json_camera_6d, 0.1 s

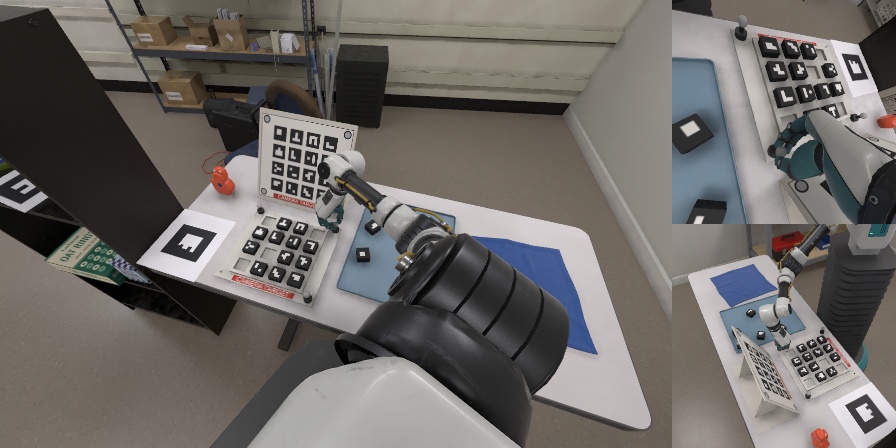R -1 -2 871, 26 51 82, -88 47 -2, 8, tips 13 36 124, 24 59 125, 6 58 125, -10 40 60, -21 40 54. Base. Head -50 51. Camera 732, 0 -62 -78
{"arm": {"position": [-0.001, -0.002, 0.871], "rotation": [0.399, 0.717, -0.571, -0.880, 0.475, -0.019], "gripper": 0.008, "thumb": [0.013, 0.036, 0.124], "index": [0.024, 0.059, 0.125], "middle": [0.006, 0.058, 0.125], "ring": [-0.010, 0.040, 0.060], "little": [-0.021, 0.040, 0.054]}, "base": [0.000, 0.000, 0.000], "head": [-0.874, 0.891]}

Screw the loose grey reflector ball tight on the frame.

{"arm": {"position": [-0.001, -0.002, 0.870], "rotation": [-0.069, 0.780, -0.622, -0.960, 0.117, 0.253], "gripper": 0.000, "thumb": [0.019, 0.062, 0.113], "index": [0.021, 0.045, 0.120], "middle": [0.005, 0.048, 0.120], "ring": [-0.010, 0.040, 0.058], "little": [-0.021, 0.040, 0.053]}, "base": [0.000, 0.000, 0.000], "head": [-0.874, 0.891]}
